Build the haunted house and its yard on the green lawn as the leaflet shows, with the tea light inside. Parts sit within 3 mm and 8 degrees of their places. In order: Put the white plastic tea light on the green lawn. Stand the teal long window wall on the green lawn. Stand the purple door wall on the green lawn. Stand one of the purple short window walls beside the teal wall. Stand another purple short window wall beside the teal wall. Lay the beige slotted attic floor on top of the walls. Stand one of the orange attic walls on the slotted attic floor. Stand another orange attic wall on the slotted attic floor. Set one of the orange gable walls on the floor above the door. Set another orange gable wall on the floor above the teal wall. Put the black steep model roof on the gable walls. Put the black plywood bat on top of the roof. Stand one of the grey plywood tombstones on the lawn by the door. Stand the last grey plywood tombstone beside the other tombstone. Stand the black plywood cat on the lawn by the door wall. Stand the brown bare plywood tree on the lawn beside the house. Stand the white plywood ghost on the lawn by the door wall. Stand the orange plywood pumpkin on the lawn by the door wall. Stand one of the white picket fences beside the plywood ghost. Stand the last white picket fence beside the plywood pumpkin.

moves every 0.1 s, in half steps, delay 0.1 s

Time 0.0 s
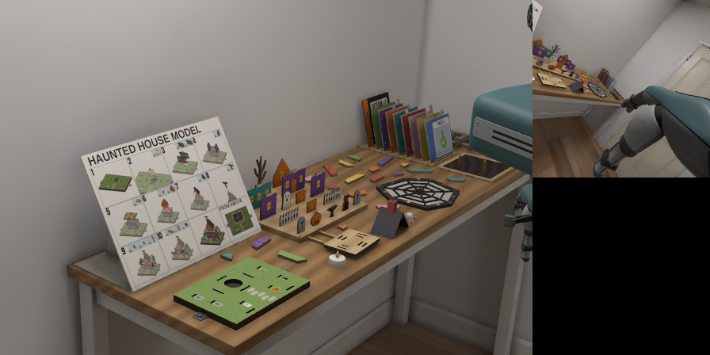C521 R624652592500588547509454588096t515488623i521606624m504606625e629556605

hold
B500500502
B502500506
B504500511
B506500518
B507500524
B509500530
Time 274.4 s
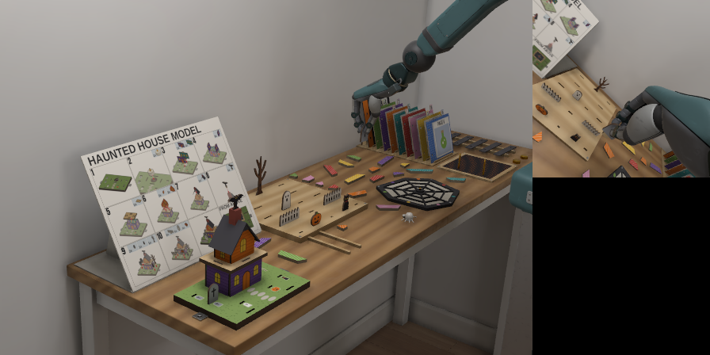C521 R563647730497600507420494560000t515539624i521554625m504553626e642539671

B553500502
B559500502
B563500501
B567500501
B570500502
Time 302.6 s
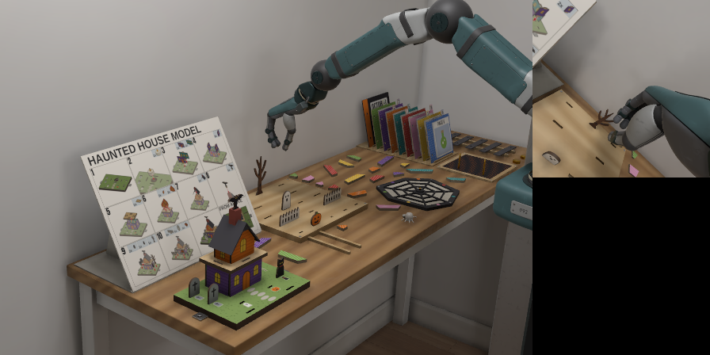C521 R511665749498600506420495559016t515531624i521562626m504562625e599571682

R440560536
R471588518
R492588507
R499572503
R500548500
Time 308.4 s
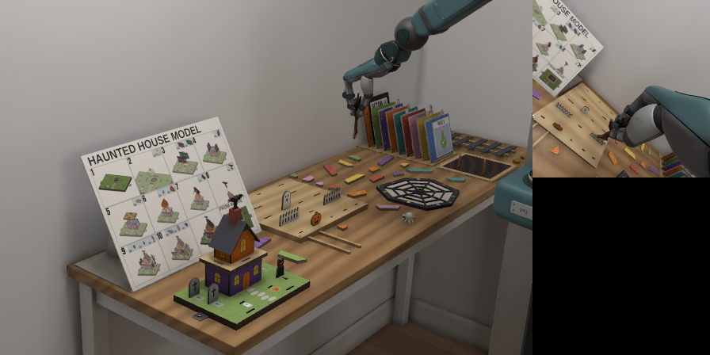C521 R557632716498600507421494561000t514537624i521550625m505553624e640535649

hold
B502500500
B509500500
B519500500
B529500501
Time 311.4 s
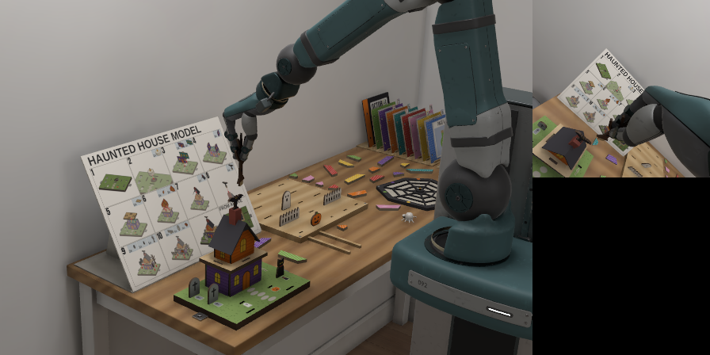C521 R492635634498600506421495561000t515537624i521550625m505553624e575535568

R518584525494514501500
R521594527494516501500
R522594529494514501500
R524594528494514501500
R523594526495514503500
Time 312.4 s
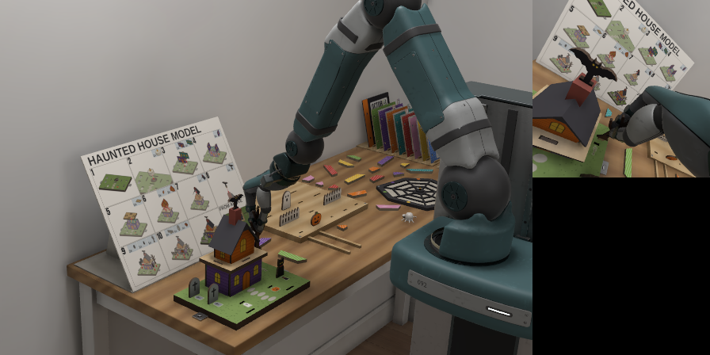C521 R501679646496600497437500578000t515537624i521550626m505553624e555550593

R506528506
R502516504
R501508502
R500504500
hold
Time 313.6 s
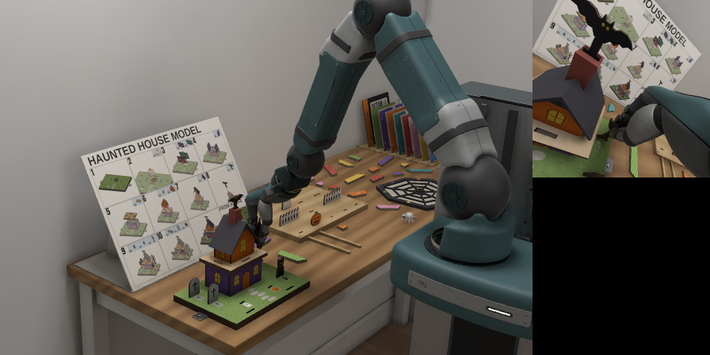C521 R502685647496600497438500579000t515537624i521551626m505553624e552555597

R500508500
R500510500t503512496i500498499m500497499
R500510500
R500510500
R500508500
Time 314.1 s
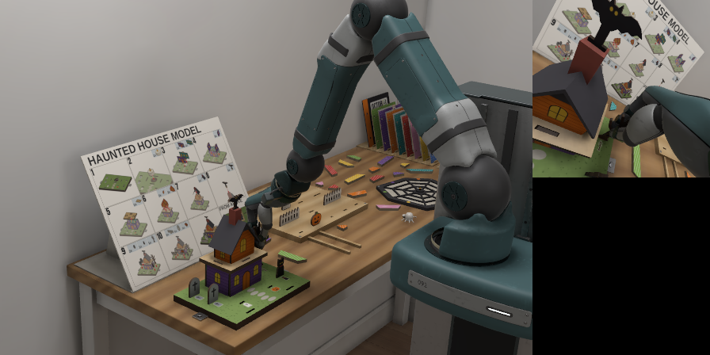C521 R502687647496600497438500579000t515538624i521551626m505553624e551556599

R500506500
hold
hold
R500500500
hold
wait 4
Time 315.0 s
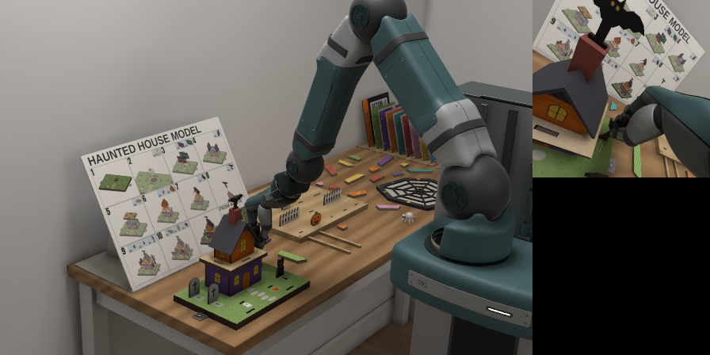C521 R502688647496600497438500579000t515538624i521551626m505553624e550556599

Rt502508498
Rt501502500i500499500m500499500
Rt500499500i500502501m500501500
R501502497t500497500i500504501m500504500
Rt500495500i500507501m500506500
R500500500t501493499i500515500m500507500
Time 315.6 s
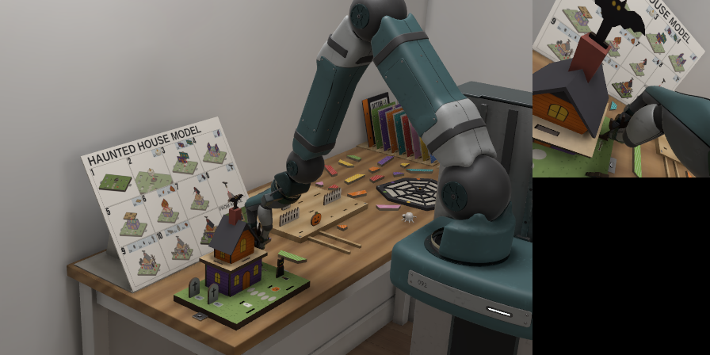C521 R502688646496600497438500579004t514535625i521552626m505556624e550556599

Rt501497500i500512500m500504501
Rt501500500i500506499
R500496500t500502500i500500499
R500478500
R501456502
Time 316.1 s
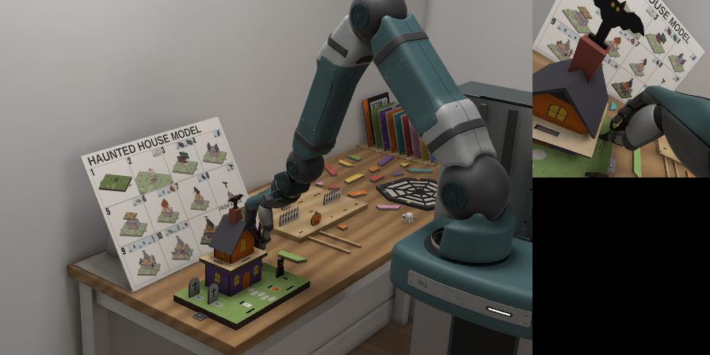C521 R502687647496600497438500579014t515532624i521562626m505561625e550556599

R501432502
R500422500m500501500
R500428500
R500444500
R500464500
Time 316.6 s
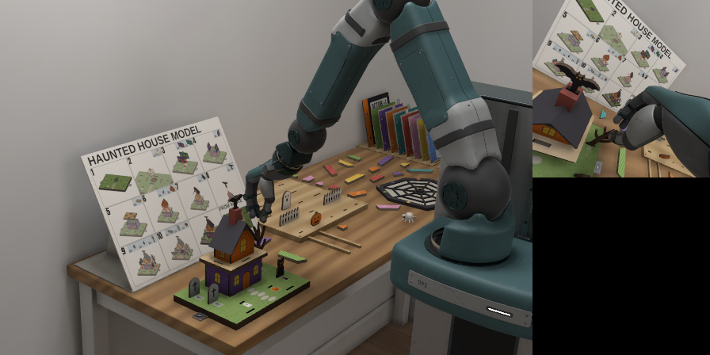C521 R502671647496600497438500579014t515532624i521561626m504562625e558547591

R498478501
hold
hold
hold
hold
R500500500504494498500t500498500i500501500m500501500
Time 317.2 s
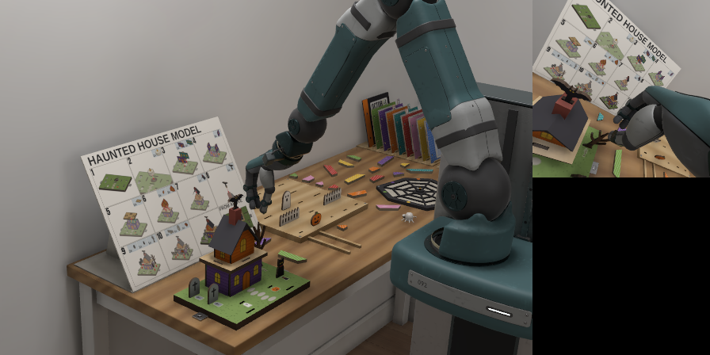C521 R502667647496600497438500579014t515532624i521561626m504562625e560545588

R499500498507488496500
R499502498512482493500t500499500
R498504496514478493500
R498506496516476492500
R498504496515476490500
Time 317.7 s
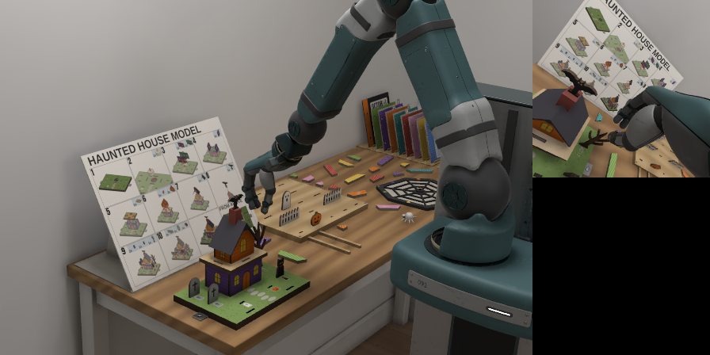C521 R502667647500600505430497571016t515531624i521562626m504563626e560545587

R498504496514480493500
R498504496511484494500
R499506498507490496500
R499508498
hold
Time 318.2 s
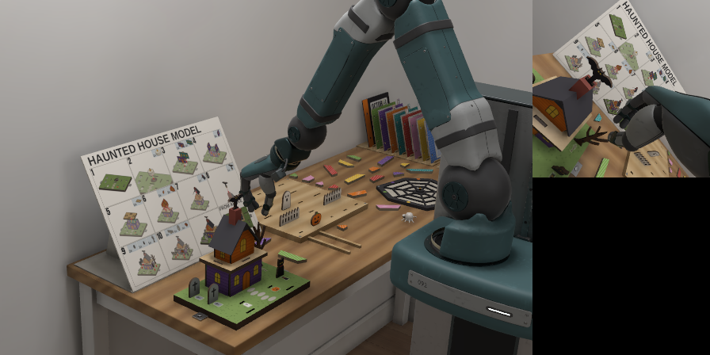C521 R501668647505599516419495558016t515531624i521562626m504563626e559546588

R500502500
hold
hold
R500534500
R500566500
R500586500
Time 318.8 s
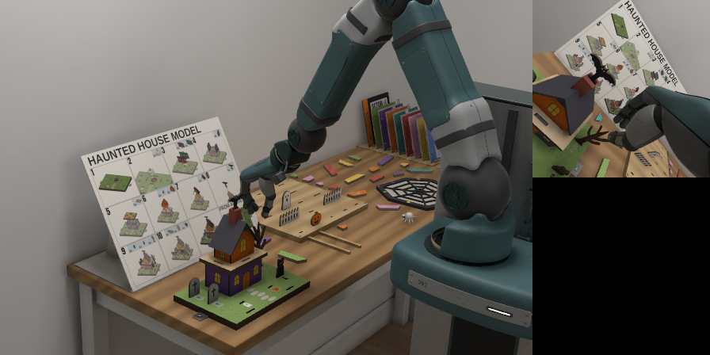C521 R501671647505599516419495558016t515531624i521562626m504563626e558547589

R500578500
R504552495
R506522494
R508504494
R506500494
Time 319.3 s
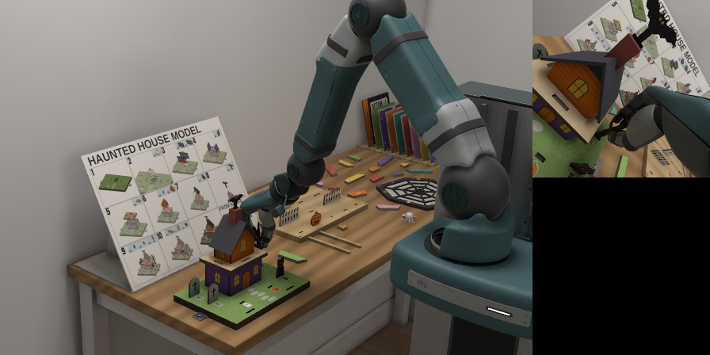C521 R502687646505599516419495558016t515531624i521562626m504563626e550556597

R504500495
R504500495
hold
hold
hold
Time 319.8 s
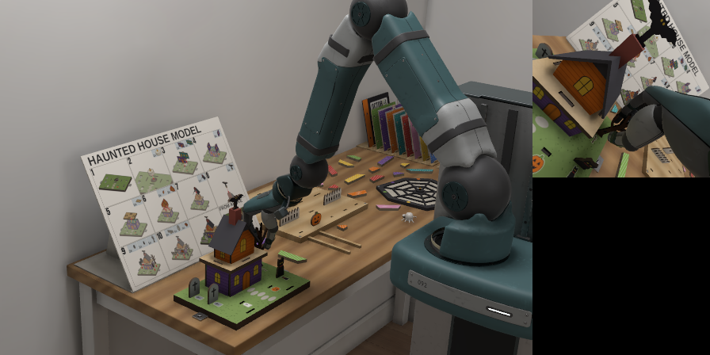C521 R503687645505599516419495558016t515531624i521562626m504563626e550555597

hold
R497496504
R494486506
R494456506
R496426502
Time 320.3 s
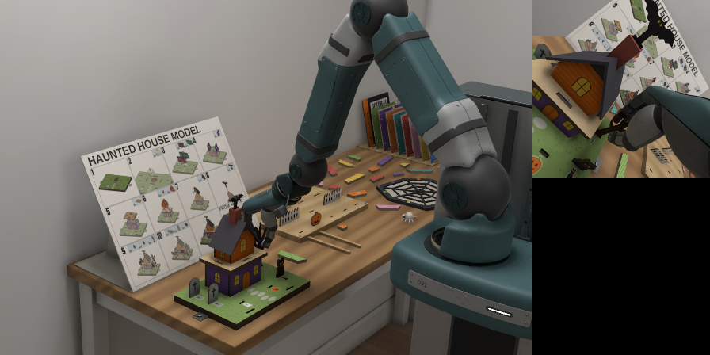C521 R503686646505599516419495558016t515531624i521562626m504563626e551555597

R500412500
R502420499
R500446500
R498474501
R498492501
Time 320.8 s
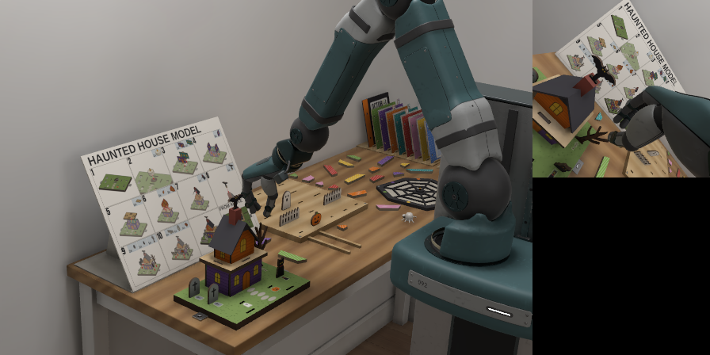C521 R502668646505599516419495558016t515531624i521562626m504563626e560545587

hold
hold
hold
Rt503503501i500502500m500495498
hold
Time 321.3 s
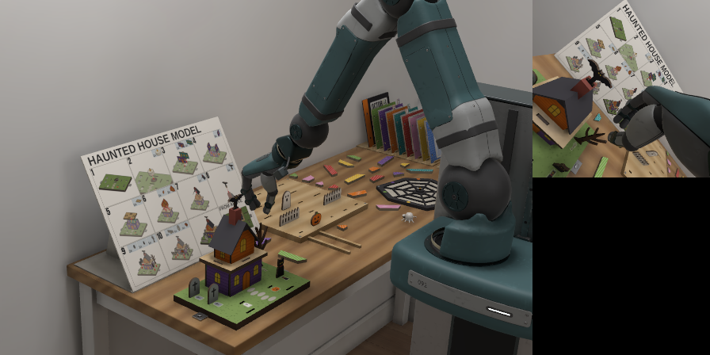C521 R502667646505599516419495558016t515531624i521562626m504563626e560544586

Rt503504500i500502500m500495498
Rt502506499i500502500m500495498
Rt501507499i500502500m500495498
Rt501506499i500502500m500495498
Rt501505499i500502500m500495497
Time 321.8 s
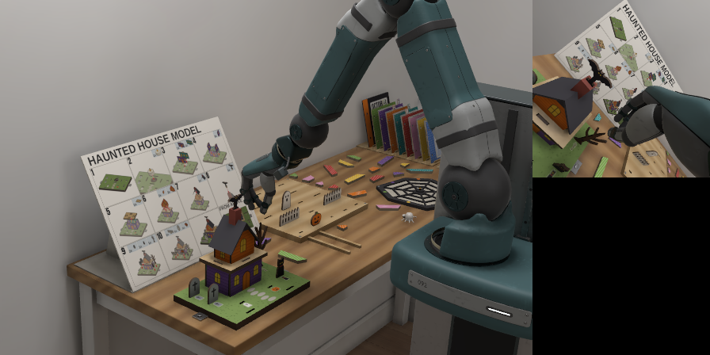C521 R502667646505599516419495558007t519538624i521566626m504555622e560544586

Ri500502500m500495497
Ri500502500m500495497
Ri500502500m500495497
Ri500502500m500496497
Ri500503500m501496497
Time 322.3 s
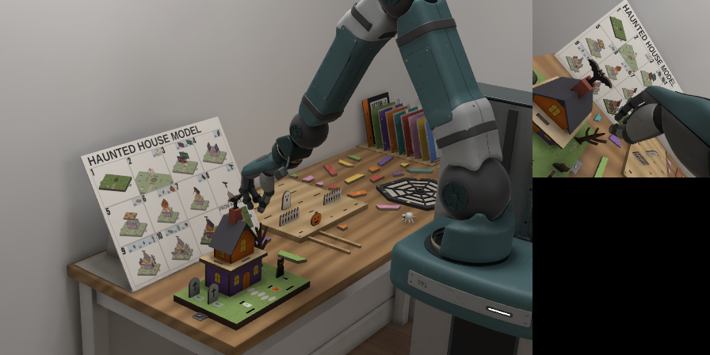C521 R502667646505599516419495558000t519542623i521569626m504547618e560544586

R500498500m501496497
R500490500i500503500m500496497e500490500
R500474500i500503500m499496497e500474500
R500458500i500503500m499496497e502458499
R500448500i500502500m499496497e503452496
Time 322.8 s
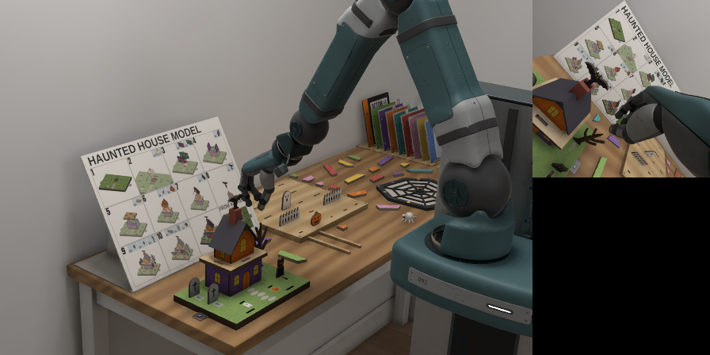C521 R502664646505599516419495558000t520543623i521573626m505540613e561542586

R500450500m499496496e503452496
R500458500m499496496e498456501
R500474500m500496496e494468506
Rm500496496
Rm500497496
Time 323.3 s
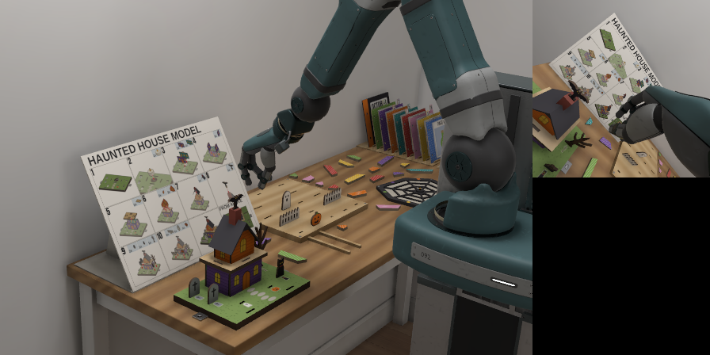C521 R502653646505599516419495558000t520543623i521575626m503534607e561531586

Rm500497496
Rm500497496
Rm500497496
R500500500501502502500
R502500499505506509500m501499497
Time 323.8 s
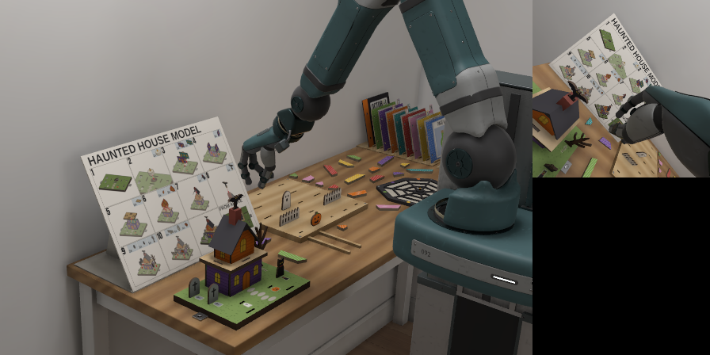C521 R502653646505599516419495558000t520543623i521575626m504530602e560531586

R504500500507510517500m501499498
R504500500509514525500m501499498
R504500498509514529500m501499498
R504502498510514531500
R504502498509512529500m501500498
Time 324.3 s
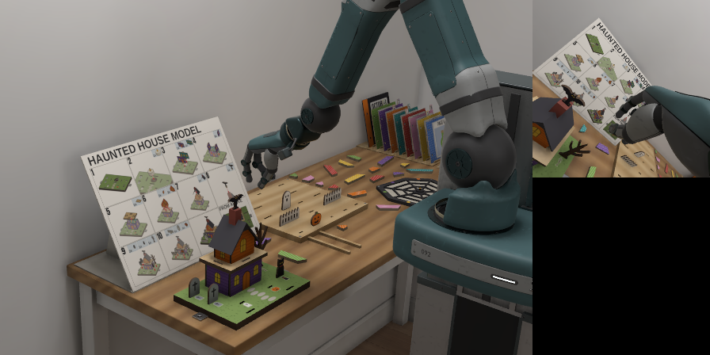C521 R502653646491597522426479564000t520543623i521575626m505528599e560531587

R504502498508510523500
R504500498505508518500m500500498
R502500499504504512500m500499498
R502502499501502506500m500499498
Rm500499498
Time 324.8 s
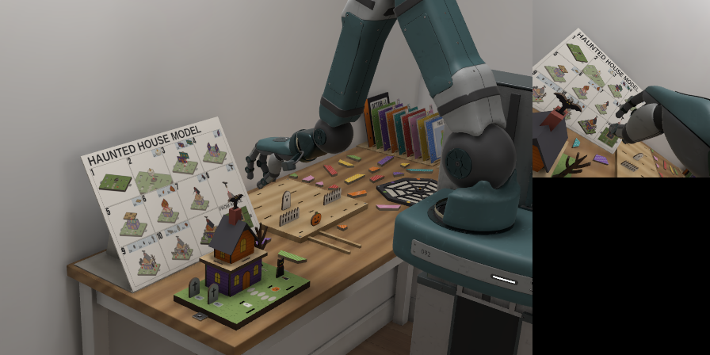C521 R502653646475592529437462568000t520543623i521575626m505529597e558533590

hold
hold
B498500500
Rm500500498 B492500500
B482500499
B471500499
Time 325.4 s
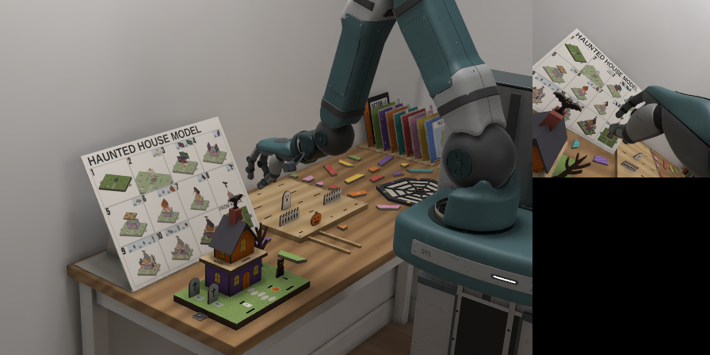C521 R503653646474592529438461568000t520543623i521575626m505528596e559533591

Rm500499498 B461500498
B452500498
Rm500499498 B444500498
B438500498
B433500497
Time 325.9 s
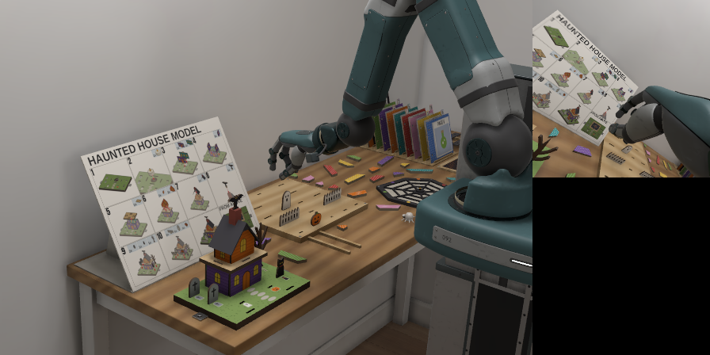C521 R516653663474592529438461569000t520543623i521575626m505528595e572533607

Rm500500498 B430500497
B428500497
B428500497
Rm500499498 B429500497
Rm500499498 B431500497
